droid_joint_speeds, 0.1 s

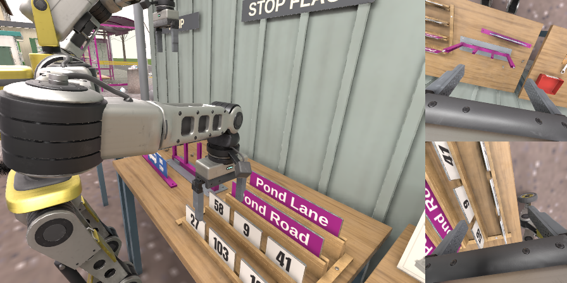R joints 92 104 -102 121 -96 82 -72, 273 -450 172, 0 0 -100, -100 2 0, 110. L joints 143 11 -111 72 141 -101 56, 402 38 523, 0 0 -100, 0 100 0, 110. Torso joints 437. Base. Camera -18 -779 493, 58 73 -35, 79 -61 3

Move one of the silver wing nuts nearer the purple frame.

[-0.12, -0.06, -0.13, -0.04, -0.10, -0.22, 0.04, 0.36, -0.16, 0.09, 0.02, 0.15, -0.16, 0.13, -0.24, 0.36, -0.001, 0.000, 0.000, 0.00]
